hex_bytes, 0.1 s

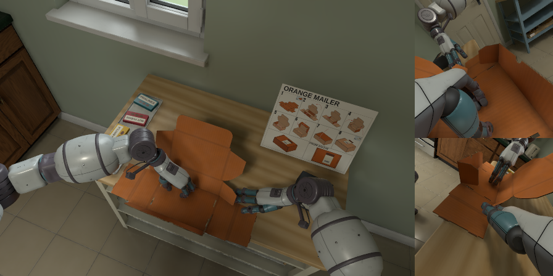R 272 995 364, 9 99 -4, -90 10 41, 35, tips 73 128 91, 37 177 120, 6 189 126. L -60 980 433, 0 100 1, -95 0 32, 35, tips 21 -30 153, 30 -86 154, 6 -85 154. Base. Camera 1823, 5 82 57, 100 -6 0

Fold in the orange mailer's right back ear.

8927EE7DF800800800B51800800800800800800800800800800800800800800800BAC7FF80D8018008008008007F27FF800800800
